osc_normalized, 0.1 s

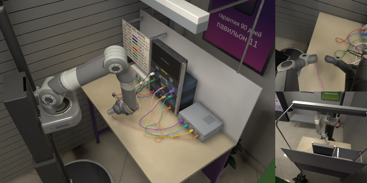R 398 123 126, -15 71 -69, 93 34 14, 20, tips 0 -23 158, 30 125 157, 0 21 160, -30 122 159. Camera 146 -994 1338, 25 68 -69, 94 -35 0

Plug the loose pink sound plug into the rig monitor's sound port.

[-0.003, -0.005, -0.128, -0.014, -0.005, 0.004, 0.74, 0.000, 0.000, 0.000, 0.000, 0.000, 0.000, 0.000, 0.000, 0.000, 0.000, 0.000, 0.000]
